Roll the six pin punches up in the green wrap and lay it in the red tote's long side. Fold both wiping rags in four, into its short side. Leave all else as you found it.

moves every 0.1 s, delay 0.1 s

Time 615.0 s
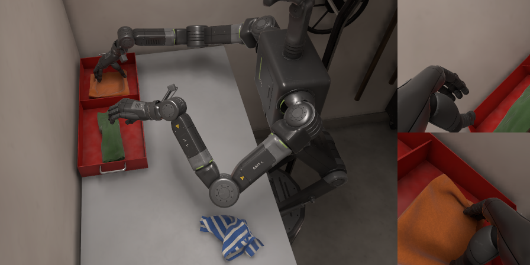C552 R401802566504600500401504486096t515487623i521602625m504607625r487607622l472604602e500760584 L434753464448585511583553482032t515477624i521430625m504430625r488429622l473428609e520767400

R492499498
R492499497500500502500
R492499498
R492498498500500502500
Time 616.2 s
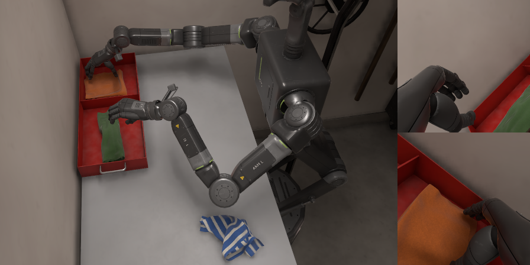C552 R393798565493600499401493486096t515488623i521602625m504607625r487607622l472604602e497758581 L434753464448585511583553482032t515477624i521430625m504430625r488429622l473428609e520767400

hold
hold
hold
R503487499500500503500t500511502i500496500m500494500r500495500l500496502
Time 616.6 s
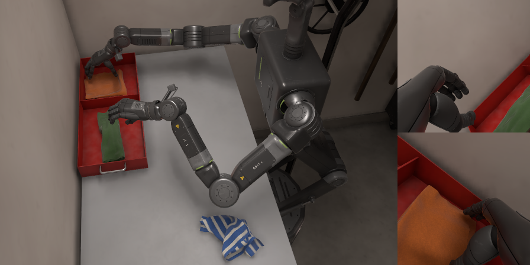C552 R393798565493600499401493486096t515487623i521602625m504607625r487607622l472604602e497758581 L434753464448585511583553482032t515477624i521430625m504430625r488429622l473428609e520767400

R506476498500500505500t500516502i500491500m500489500r500489500l500492504
R508471498499501506500t500515501i500491500m500488500r500489500l500492504
R509471497499500506500t500510500m500488500r500489500l500492504
R512470495498498508500t500509500i500493499m500488500r500489500l501490504
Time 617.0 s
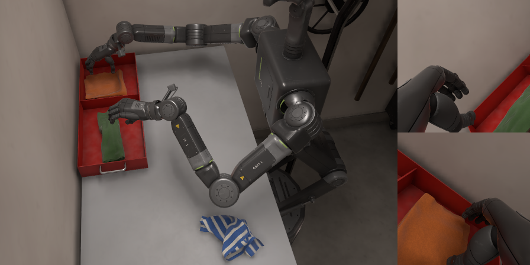C552 R395788564485599498402485486073t515504625i521592626m504594625r487594622l472596606e501759587 L434753464448585511583553482032t515477624i521430625m504430625r488429622l473428609e520767400

R517469491498496509500t500512500i500491500m500488500r500489500l501487503
R523469488497494511500t500512500i500490500m500488500r500489500l500484501
R527468485497492512500t500509500i500489500m500489500r500488500l500489500
R529470483497491512500t500502500i500491500m500495500r500495500l500497500e521504525
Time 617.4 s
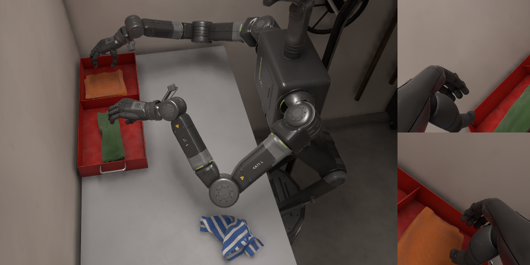C552 R403776560471596493407470480047t515517625i521580626m504578626r487580622l473578609e508762595 L434753464448585511583553482032t515477624i521430625m504430625r488429622l473428609e520767400

R530471483497491512500t500502500i500495500m500496500r500495500l500499500
R532475483496491510500t500503499i500498499
R534478483496491509500t501515497i500493499m500494499
R537482483496491509500t500502500i500498500m500499500
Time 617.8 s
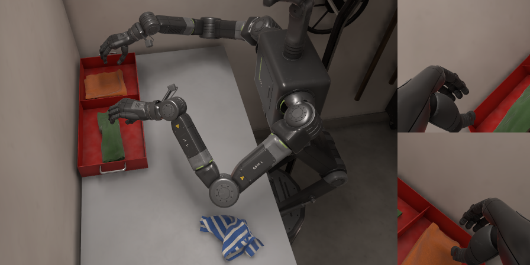C552 R415765552458590485416455470036t515522624i521574625m504574625r487575622l473577609e517763604 L434753464448585511583553482032t515477624i521430625m504430625r488429622l473428609e520767400

R538485483496491509500t500497500i500501500
R539486483496490508500t499493501
R536487485496491507500
R524492490497494504500
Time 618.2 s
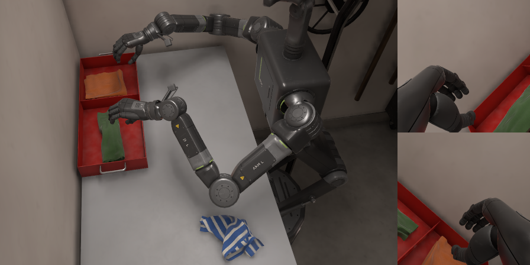C552 R429759545450583475426444462039t515520624i521574625m504574625r487575622l473577609e527763612 L434753464448585511583553482032t515477624i521430625m504430625r488429622l473428609e520767400

hold
hold
R500499499500500500500
hold
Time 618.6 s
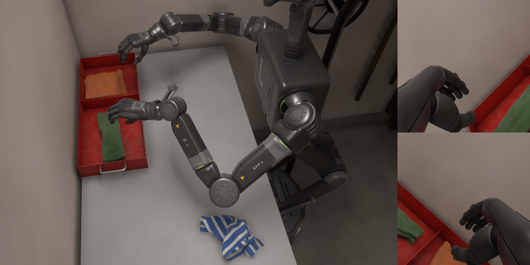C552 R431759544450582473428443462039t515520624i521575625m504574625r487575622l473577609e529763613 L434753464448585511583553482032t515477624i521430625m504430625r488429622l473428609e520767400

R502498499
R502495499e501497500 L502496499e501500503
R501489500e501491499 L502489499e502499509
R501480500e501483499 L502480499e503493513
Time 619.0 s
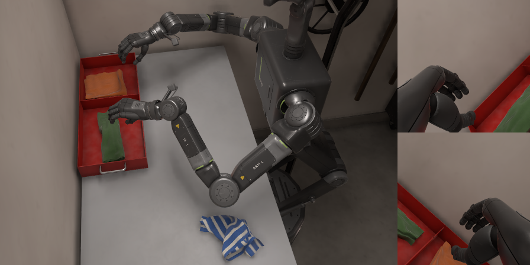C552 R431757544449582473428443462039t515520624i521575625m504574625r487575622l473577609e529762613 L434751464448585511583553482032t515477624i521430625m504430625r488429622l473428609e520767402

R501473500e500478498 L502474499e502488514
R502471499e499477498 L501472499e501485514
R501475498e500479498 L501475499e502485512
R501478498e501480498 L500477499e503484510
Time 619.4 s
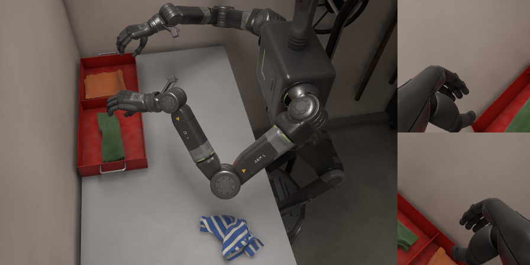C552 R432747544449582473428443462039t515520624i521575625m504574625r487575622l473577609e529753612 L434741464448585511583553482032t515477624i521430625m504430625r488429622l473428609e521761407

R501479499e501480498 L500479499e503485510
R501481499e502481499 L501482499e504488511
R501489499e503486499 L502490499e505494510
R501496499e502494499 Le503499507
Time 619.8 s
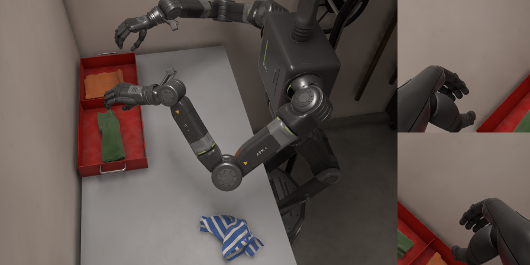C552 R431740544449582473428443462039t515520624i521575625m504574625r487575622l473577609e530745611 L434734464448585511583553482032t515477624i521430625m504430625r488429622l473428609e522756411

hold
L501499499
hold
hold
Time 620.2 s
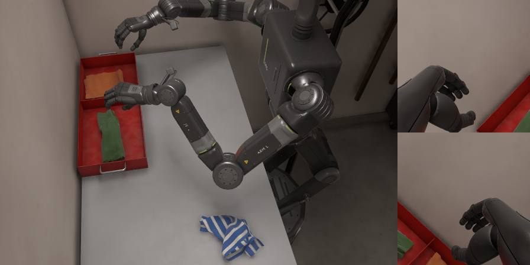C552 R431740544450582473428443462039t515520624i521575625m504574625r487575622l473577609e530745611 L434734464448585511583553482032t515477624i521430625m504430625r488429622l473428609e523757412

B499501500
B491507500
B480516500
B467525501
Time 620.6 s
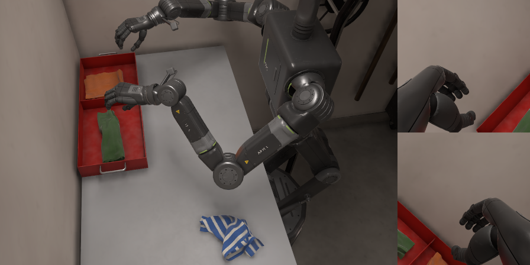C552 R434741543450582473427443462039t515520624i521575625m504574625r487575622l473577609e534745609 L436735462449585511583552481032t515477624i521430625m504430625r488429622l473428609e527757409

B459532501
B454536501
B454536500
B459532501
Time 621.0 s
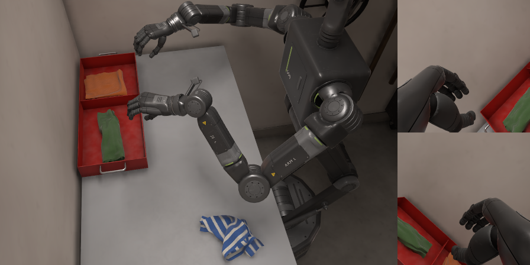C552 R456739529449582473428442461039t515520624i521575625m504574625r487575622l473577609e553745597 L459734448448585511583553482032t515477624i521430625m504430625r488429622l473428609e547757397

B468525501
B479516500
B491507500
hold
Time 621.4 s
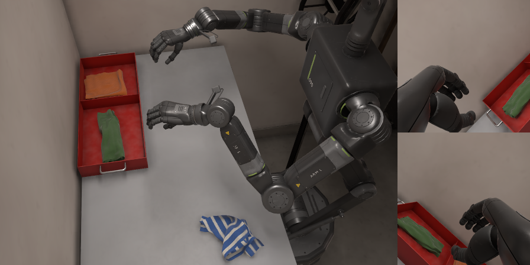C552 R467739523449582473428442461039t515520624i521575625m504574625r487575622l473577609e564745591 L470733442448585511583553482032t515477624i521430625m504430625r488429622l473428609e557756391

hold
hold
hold
hold
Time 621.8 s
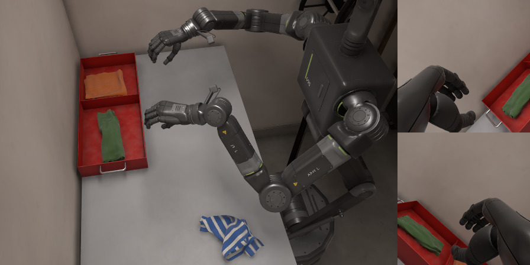C552 R465741524450582473428443461039t515520624i521575625m504574625r487575622l473577609e564745591 L468734443448585511583553482032t515477624i521430625m504430625r488429622l473428609e557756391

L518503484501493499500t500498500i500502500m500502500r500502500l500502500
L531510471501487497500t500492499i500505499
L539514463501483495500t500498500i500502500
L539513463500482495500t500492498i500505499m500502499
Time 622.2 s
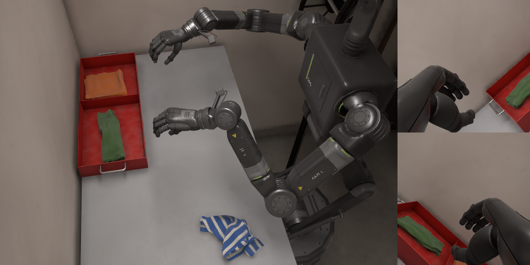C552 R465740524450582473428443461039t515520624i521575625m504574625r487575622l473577609e564745591 L478738434450587505586550495024t515472624i521434625m504432625r488431622l473430609e563761387

L539513463500482495500t500502500i500499500m500501500
L538513463500483495500
L539514462501482495500
L539513462501482495500t500502501
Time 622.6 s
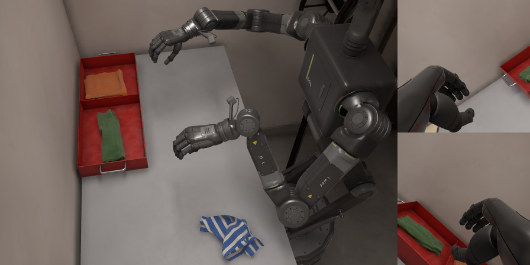C552 R465740524450582473428443461039t515520624i521575625m504574625r487575622l473577609e564745591 L493743418456589494588545516025t515473624i521433625m504433625r488431622l473430609e572766382

L539514463501482495500
L539515463500482495500e524506485
L538517465501483495500e527506485
L537519466501483495500
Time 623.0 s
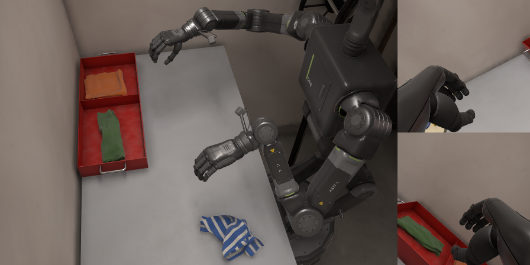C552 R466740524450582473428443461039t515520624i521575625m504574625r487575622l473577609e564745591 L508750404464592485584539538026t515474624i521433625m504433625r488431622l473430609e583770376

L536522469502483496500
L536525471502483496500
L535526473502484497500
L535527473502484497500
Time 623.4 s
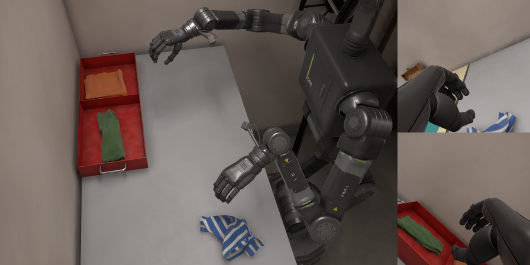C552 R466740524450582473428443461039t515520624i521575625m504574625r487575622l473577609e564745591 L522760391472594481575533557026t515474624i521433625m504433625r488431622l473430609e597773373

L534527473502484497500
L534527473502483497500e540503494
L534528474502483497500
L532529475502484497500
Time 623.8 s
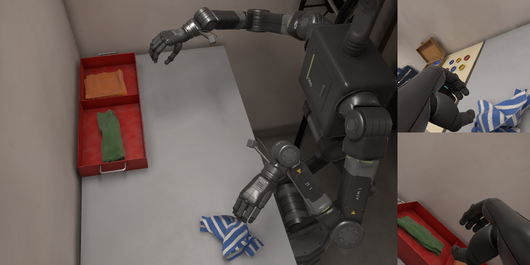C552 R466740524450582473428443461039t515520624i521575625m504574625r487575622l473577609e564745591 L536771380480596479561529574026t515474624i521433625m504433625r488431622l473430609e614775370

L527528479502486497500
L522527483501489498500
L517527488500492499500
L513528491500495499500
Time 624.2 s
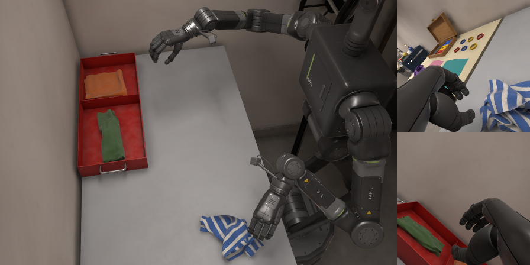C552 R466740524450582473428443461039t515520624i521575625m504574625r487575622l473577609e564745591 L546782373486597478549526583026t515474624i521433625m504433625r488431622l473430609e628775371

L510528493500496500500e522498504
L508526494500496500500e518498504
L505517497500497500500e510499503
hold
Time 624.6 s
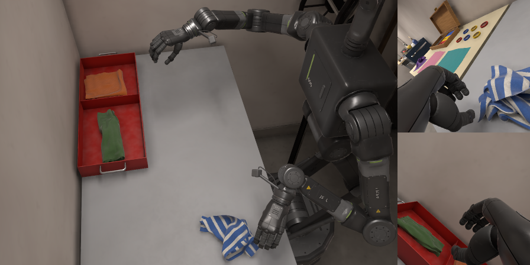C552 R466740524449582473428443461039t515520624i521575625m504574625r487575622l473577609e564745591 L549792371488597477544526586026t515474624i521433625m504433625r488431622l473430609e636775373

hold
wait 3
L499500499
L498500499
hold
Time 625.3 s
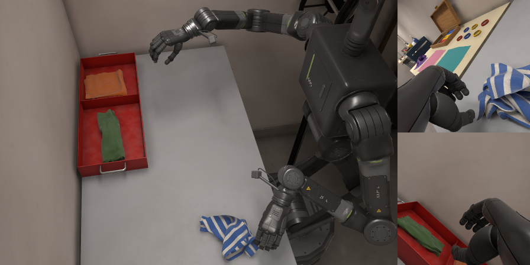C552 R466740524450582473428443461039t515520624i521575625m504574625r487575622l473577609e564745591 L549793371488597477544526586026t515474624i521433625m504433625r488431622l473430609e636775373

hold
hold
L500505499
L500510500
L500513500
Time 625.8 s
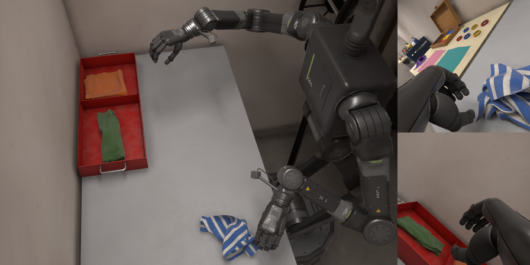C552 R466740524450582473428443461039t515520624i521575625m504574625r487575622l473577609e564745591 L549794371488597477544526586026t515474624i521433625m504433625r488431622l473430609e636775373

L500513500
L501513500
L501513500
L500513500
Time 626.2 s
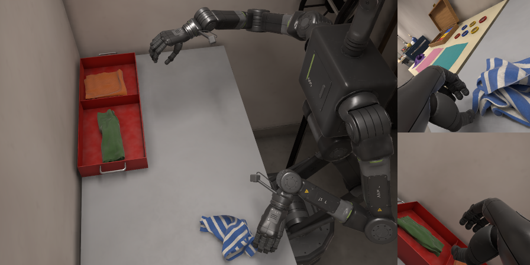C552 R466740524450582473428443461039t515520624i521575625m504574625r487575622l473577609e564745591 L549799371488597477544526586026t515474624i521433625m504433625r488431622l473430609e638776375

L500512500
L500508500
hold
hold
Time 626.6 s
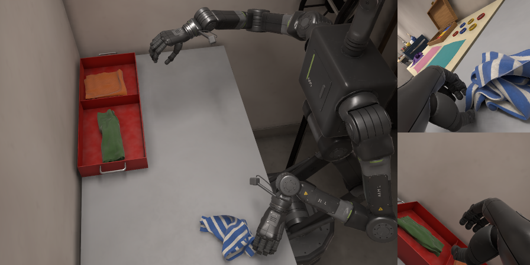C552 R466740524450582473428443461039t515520624i521575625m504574625r487575622l473577609e564745591 L549804371488597477544526586026t515474624i521433625m504433625r488431622l473430609e639776376

hold
Lt500495500i500504500m500504500r500505500l500505500
hold
Lt500495500m500504500r500506500l500505500
L499500499t500495500i500504500m500504500r500506500l500505500
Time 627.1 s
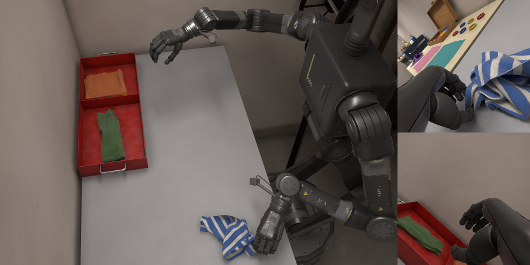C552 R466740524450582473428443461039t515520624i521575625m504574625r487575622l473577609e564745591 L549804371488597477544526586018t515469624i521436625m504436625r488436622l472434609e639776376

Lt500496500i500504500m500504500r500506500l500505500
Lt500495500i500504500m500504500r500506500l500505500
Lt500495500i500504500m500504500r500506500l500505500
Lt500495500i500504500m500504500r500506500l500505500
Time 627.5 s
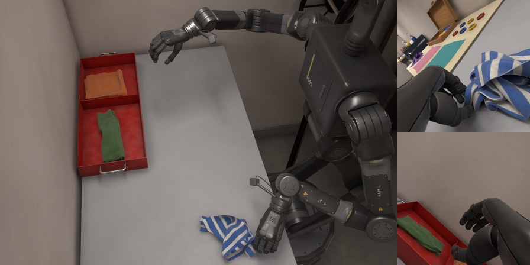C552 R466740524450582473428443461039t515520624i521575625m504574625r487575622l473577609e564745591 L549804371488597477544526586008t515464625i521441625m504441625r488444622l472441609e639776376

Lt500495500i500504500m500505500r500506500l500505500
Lt500495500i500504500m500505500r500506500l500505500
Lt500495500i500504500m500505500r500506499l500505500
Lt500494500i500505500m500505500l500505500
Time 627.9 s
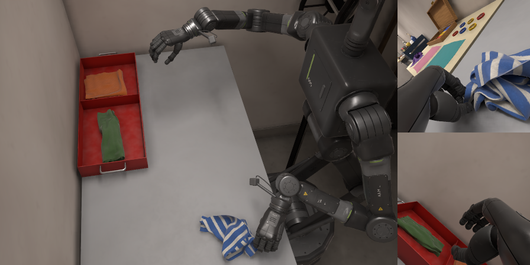C552 R466740524450582473428443461039t515520624i521575625m504574625r487575622l473577609e564745591 L549804371488597477544526586000t515460625i521444626m504446626r488451622l472447609e639776376

Lt500493499i500506499m500506499l500504500
Lt500496499i500507499m500507499
Lt500497498i500508498
Lt500495498i500505498m500504498
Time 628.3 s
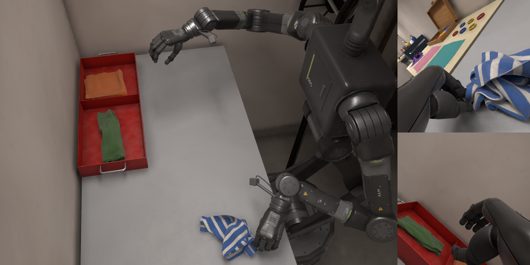C552 R466740524450582473428443461039t515520624i521575625m504574625r487575622l473577609e564745591 L549804371488597477544526586000t515462626i522448626m504449627r488453621l472451609e639776376

Lt501477492i499510496m501507496
Lt504462483i498517492m501510494
Lt506453474i497523488m501514491
hold
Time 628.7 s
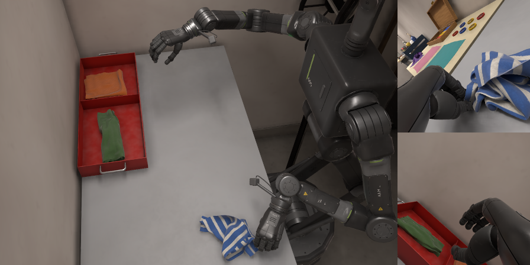C552 R466740524450582473428443461039t515520624i521575625m504574625r487575622l473577609e564745591 L549804371488597477544526586000t516455625i519446626m504451625r488453621l472451609e639776376

Lt505459476i499526487m501512493
hold
hold
Lm501506497
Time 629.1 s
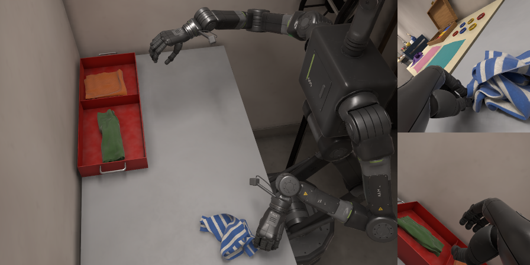C552 R466740524450582473428443461039t515520624i521575625m504574625r487575622l473577609e564745591 L549804371488597477544526586000t516450623i522444627m505460620r488453621l472451609e639776376

hold
hold
L499500500
hold
L499500500
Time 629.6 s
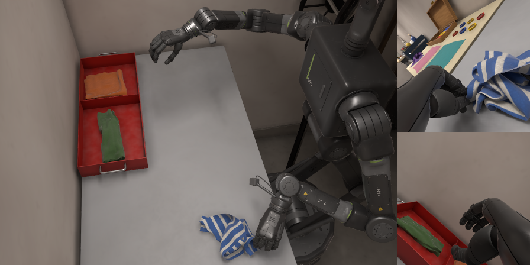C552 R466740524450582473428443461039t515520624i521575625m504574625r487575622l473577609e564745591 L549804371488597477544526586000t516449623i523444627m505460620r488453621l472451609e639776376

hold
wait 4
L499491500e496498495
L497483501500501500500
L496478502500502500500
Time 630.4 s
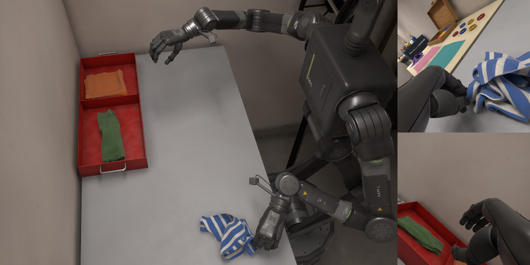C552 R466740524449582473428443461039t515520624i521575625m504574625r487575622l473577609e564745591 L548801371488597477544526586000t516449623i523444627m505460620r488453621l472451609e638776375

L495479502500502500500
L494478504500503500500
L491476506499505500500
L488473509498507501500
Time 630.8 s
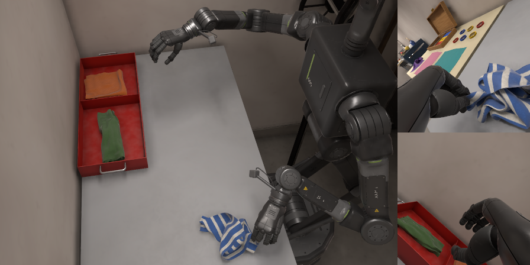C552 R466740524449582473428443461039t515520624i521575625m504574625r487575622l473577609e564745591 L546792373486596477548526584000t516449623i523444627m505460620r488453621l472451609e633776373

L484471511498509502500
L483470513498510502500e476498492
L482470514498511502500e473497492
L482470514498510502500e472498494
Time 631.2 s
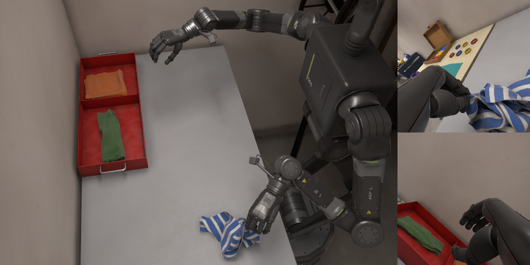C552 R466740524450582473428443461039t515520624i521575625m504574625r487575622l473577609e564745591 L539780378481595476558530576000t516449623i523444627m505460620r488453621l472451609e623776371

L482470514498510502500
L482470513498510502500
L484473512498510501500
L490482508499507501500
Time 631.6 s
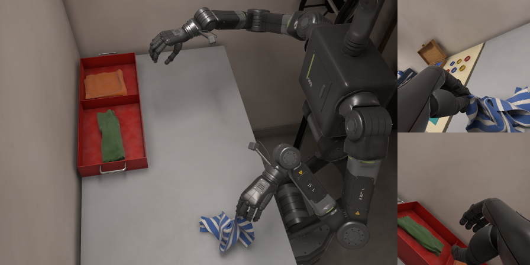C552 R466740524450582473428443461039t515520624i521575625m504574625r487575622l473577609e564745591 L532768384476594476567534566000t516449623i523444627m505460620r488453621l472451609e611775370

L496493503
hold
hold
hold
